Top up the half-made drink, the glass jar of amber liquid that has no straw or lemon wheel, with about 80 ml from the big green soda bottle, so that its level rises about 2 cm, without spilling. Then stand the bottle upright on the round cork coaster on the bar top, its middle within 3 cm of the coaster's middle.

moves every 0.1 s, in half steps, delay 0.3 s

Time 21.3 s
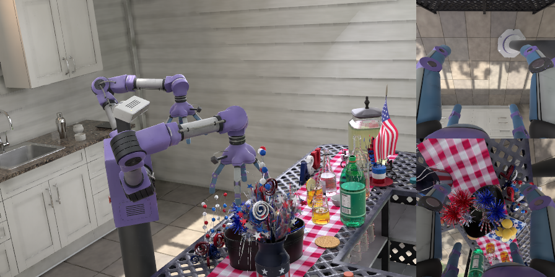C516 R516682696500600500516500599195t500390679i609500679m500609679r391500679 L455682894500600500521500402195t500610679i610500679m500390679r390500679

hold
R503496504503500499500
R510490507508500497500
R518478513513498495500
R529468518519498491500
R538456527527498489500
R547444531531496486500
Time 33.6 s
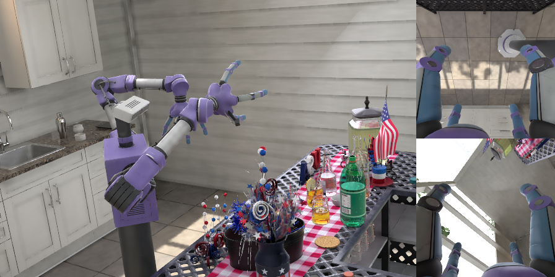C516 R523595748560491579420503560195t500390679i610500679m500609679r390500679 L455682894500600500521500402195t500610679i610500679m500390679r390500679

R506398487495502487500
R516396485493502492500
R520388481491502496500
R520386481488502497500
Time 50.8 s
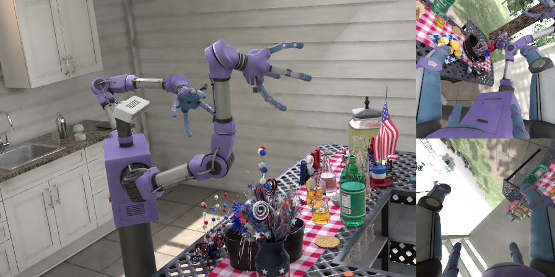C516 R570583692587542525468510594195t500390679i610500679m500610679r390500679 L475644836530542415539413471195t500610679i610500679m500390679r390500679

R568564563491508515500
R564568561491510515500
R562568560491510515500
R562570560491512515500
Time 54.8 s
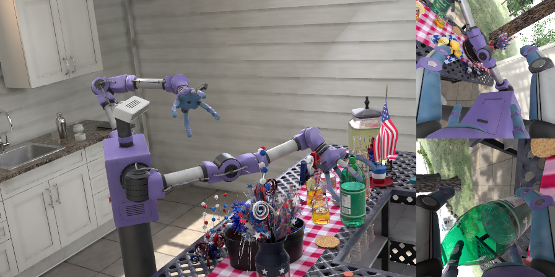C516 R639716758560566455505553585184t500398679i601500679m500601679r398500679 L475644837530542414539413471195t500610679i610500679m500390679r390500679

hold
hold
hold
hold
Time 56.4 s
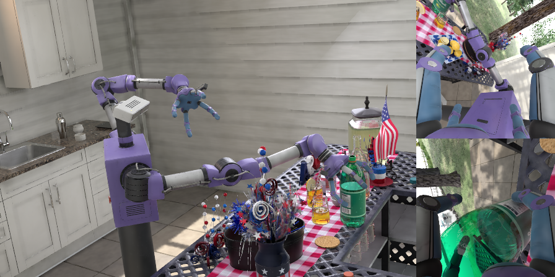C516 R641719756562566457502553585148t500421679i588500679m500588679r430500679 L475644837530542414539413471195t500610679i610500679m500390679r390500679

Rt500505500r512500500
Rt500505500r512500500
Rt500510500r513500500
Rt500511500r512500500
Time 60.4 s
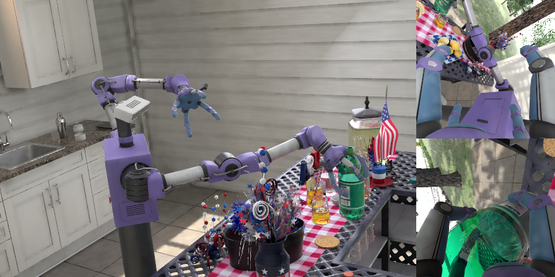C516 R641709756562566457503553585095t500460675i581496679m497575679r465503677 L475644837530542414539413471195t500610679i610500679m500390679r390500679

R483482479512522497500
R481480475515526496500
R477476474519530493500
R475480473519534493500t500514494m505472496
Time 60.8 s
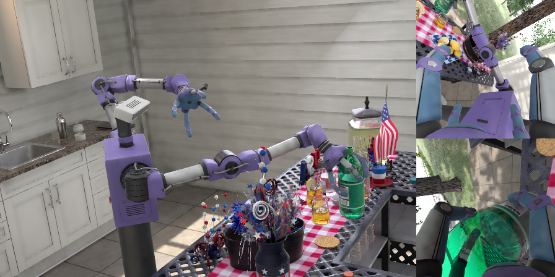C516 R639708753559567454514547587095t500460675i581496679m496574679r465503677 L475644836530542414539413471195t500610679i610500679m500390679r390500679

R473484477519534491500
R473484478519534491500
R474488485519532491500
R475490488519534491500
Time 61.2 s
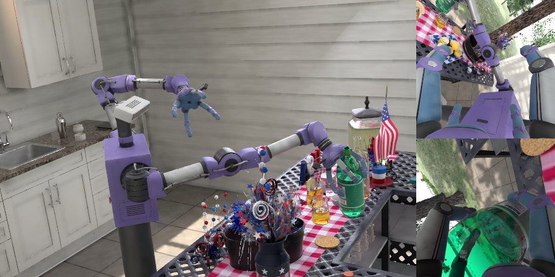C516 R635705747552569449538535586094t500460675i582495679m496573679r465504677 L475644837530542414539413471195t500610679i610500679m500390679r390500679

R472490494519534491500m503473496r529496485
R472490498522534490500
R474496503522532490500
R475498506522532490500
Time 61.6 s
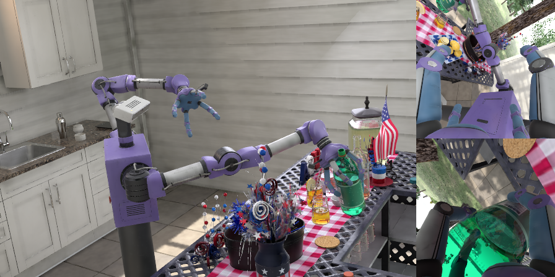C516 R630705744545571446560521577094t500460675i582494679m497573679r465504677 L475644837530542414539413471195t500610679i610500679m500390679r390500679

R475498510524532491500
R476496513525532490500
R479498517527532490500
R480500519527532490500i463508496m504475497
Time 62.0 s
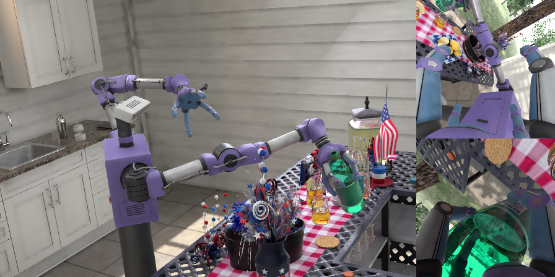C516 R625706745537576446577507563093t500459675i582493679m496572679r465504677 L475644837530542414539413471195t500610679i610500679m500390679r390500679

R482498520527530490500
R485496522527530490500
R486496525529530489500
R488496525531530490500
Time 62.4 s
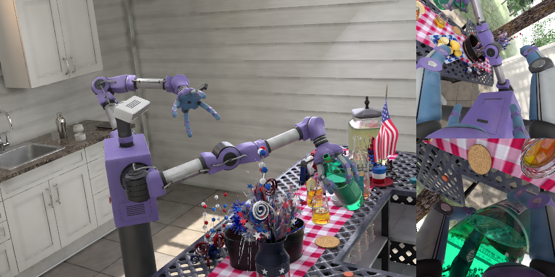C516 R620708748531581451589493544092t500459676i582493679m496571679r465503677 L475644837530542414539413471195t500610679i610500679m500390679r390500679

R493494525531530490500
R494492526531530490500
R496490527531528490500
R498488528530528492500
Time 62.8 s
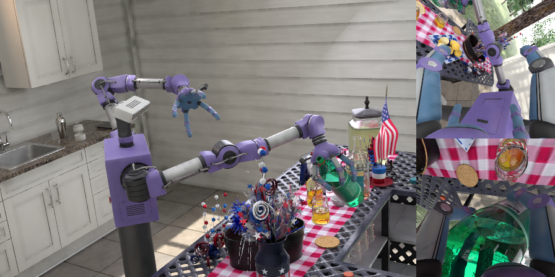C516 R617709753526588459596482521092t500459676i582492679m496571679r465503677 L475644837530542414539413471195t500610679i610500679m500390679r390500679

R500488529530528492500
R504488529531528490500
R507484528531530490500t500516494m506477497r529496485
R508482526530530492500
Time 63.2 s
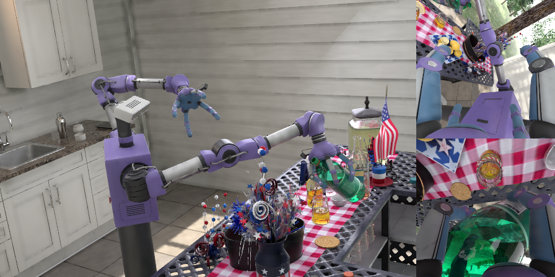C516 R614710758522593471597476497092t500459676i582493679m496570680r465503677 L475644836530542414539413471195t500610679i610500679m500390679r390500679

R510484525530528492500
R516486523530528492500
R518486522528530491500
R521488521528530491500
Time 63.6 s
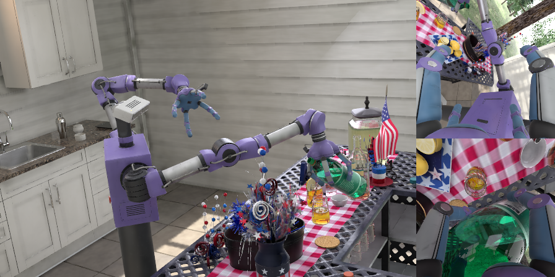C516 R614710764520597485593476472092t500459676i582493679m496570680r465502677 L475644837530542414539413471195t500610679i610500679m500390679r390500679

R525492518525530490500
R530498512523530489500m508476496r530496484
R533506509521530488500
R537512506517530488500
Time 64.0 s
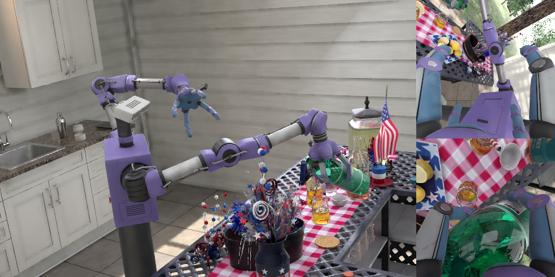C516 R615710768521598497583481448092t500459676i581493679m495570680r465502677 L475644837530542414539413471195t500610679i610500679m500390679r390500679

R541520502511530485500
R544528496508530484500i464507496m510476496r530497484
R546536491504528482500
R547542489500526480500
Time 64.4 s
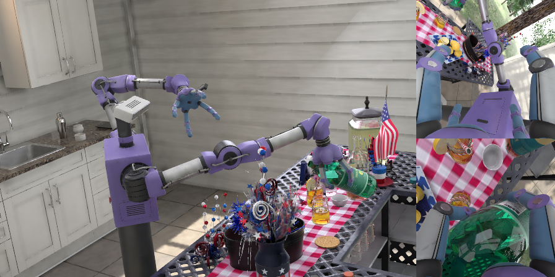C516 R620715768526597503568484429092t500459676i581494679m495570680r465502677 L475644837530542414539413471195t500610679i610500679m500390679r390500679

R545540488499524479500
R542534491496520480500
R535520492495512482500
R528508497496506485500
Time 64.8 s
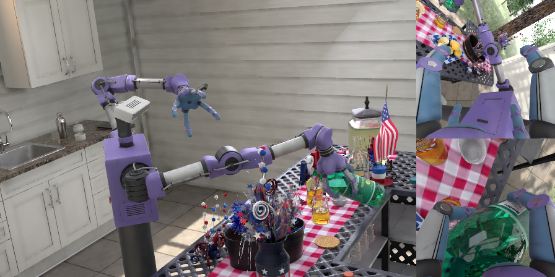C516 R627726765533594499551481416092t500459676i581494679m495570680r465502677 L475644837530542414539413471195t500610679i610500679m500390679r390500679

R522498501i464506496m511476496
hold
R514488504497500492500
R512488503496500489500
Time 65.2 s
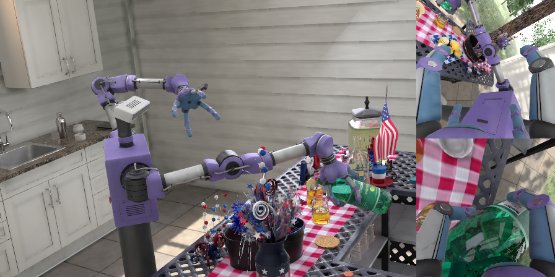C516 R630731763537593495545477413092t500459676i581493679m495570680r465502677 L475644836530542414539413471195t500610679i610500679m500390679r390500679

R512488503497500488500i464505496m512476496
hold
R507490503
hold
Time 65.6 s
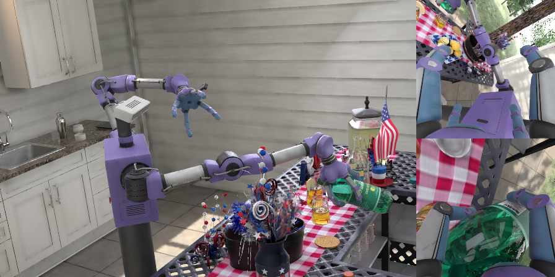C516 R631731763539592494544476414092t500459676i581493679m495570680r465502677 L475644837530542414539413471195t500610679i610500679m500390679r390500679

R505488503497500492500
R508490502496500489500
R508492502494500489500
R509494500494500489500
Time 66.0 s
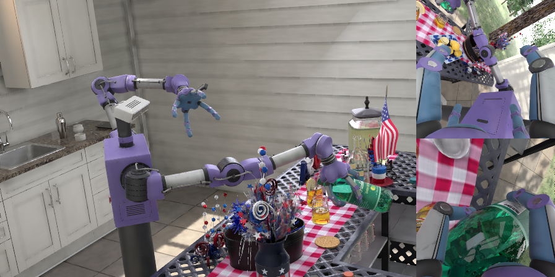C516 R631731764540592494544475414092t500458676i581493679m495570680r465502677 L475644837530542414539413471195t500610679i610500679m500390679r390500679

R512498499491500487500m513477496
R517500497485502484500
R520502496482502483500t500521493i459508494m505470494r535498483
R520506496482502483500 L497500501
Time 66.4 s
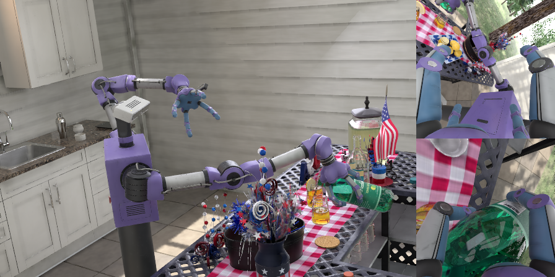C516 R632732763543590491543471415092t500458676i581492679m495570680r465502677 L475644836530542414539413471195t500610679i610500679m500390679r390500679

R517506497482502483500
R513502500483500485500t500522491i458507493m506469493r536498481
R509496500486498487500
R506492501489498490500
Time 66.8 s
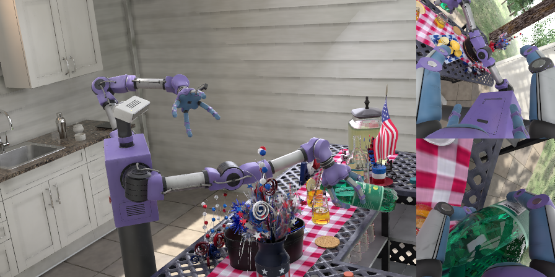C516 R635735761549585480539458418092t500459677i580493679m494570680r465502678 L475644836530542414539413471195t500610679i610500679m500390679r390500679

hold
hold
hold
hold
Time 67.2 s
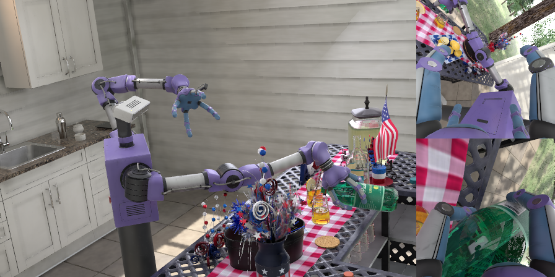C516 R636736761551582475539451422091t500459677i580493679m494570680r465502678 L475644837530542414539413471195t500610679i610500679m500390679r390500679

hold
hold
R504488502494500493500
R504484500488498492500
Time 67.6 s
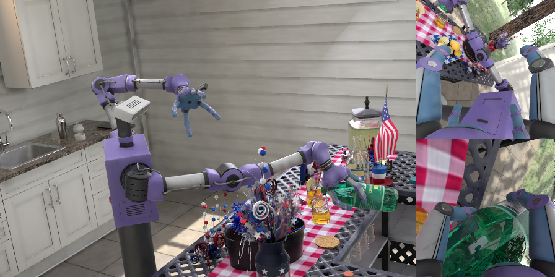C516 R636736761552582475539451422091t500459677i580493679m494570680r465502678 L475644837530542414539413471195t500610679i610500679m500390679r390500679

hold
R503488504494500493500
hold
hold
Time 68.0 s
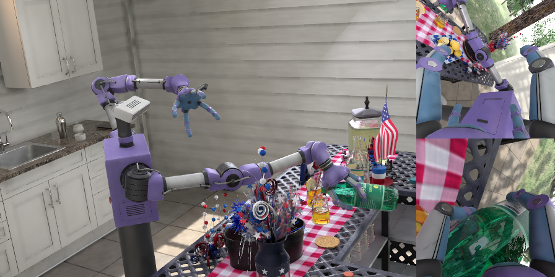C516 R637735760553580471539447425091t500459677i580493679m494570680r465502678 L475644837530542414539413471195t500610679i610500679m500390679r390500679

hold
hold
hold
R504488502496500494500
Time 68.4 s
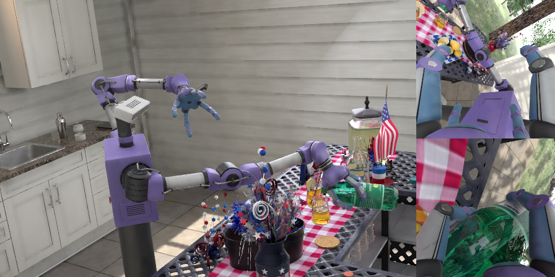C516 R636735760553580470539446425091t500459677i580493679m494570680r465502678 L475644836530542414539413471195t500610679i610500679m500390679r390500679

R502486501493500492500
R503486504
hold
hold
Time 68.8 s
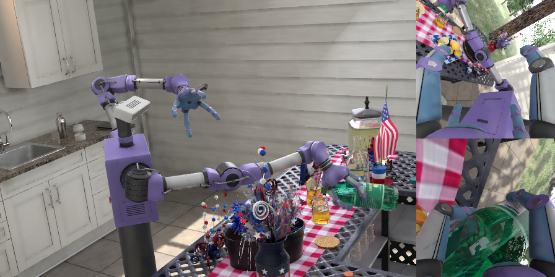C516 R637734760553579469539445426091t500459677i580493679m494570680r465502678 L475644837530542414539413471195t500610679i610500679m500390679r390500679

hold
hold
hold
hold
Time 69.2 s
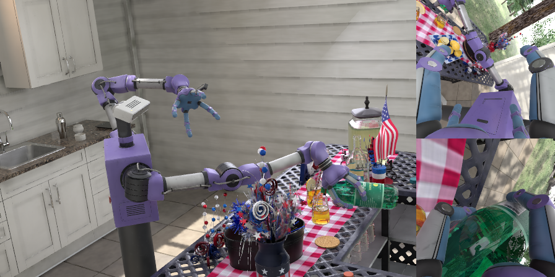C516 R637734760554578468538444427091t500459677i580493679m494570680r465502678 L475644837530542414539413471195t500610679i610500679m500390679r390500679

hold
hold
hold
hold
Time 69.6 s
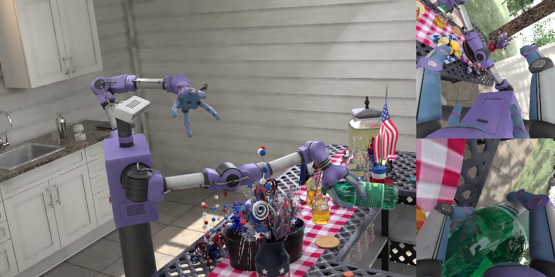C516 R637734760554578468538444427091t500459677i580493679m494570680r465502678 L475644837530542414539413471195t500610679i610500679m500390679r390500679

hold
R502496505516502499500
R501498507532504502500
R499498506537506502500
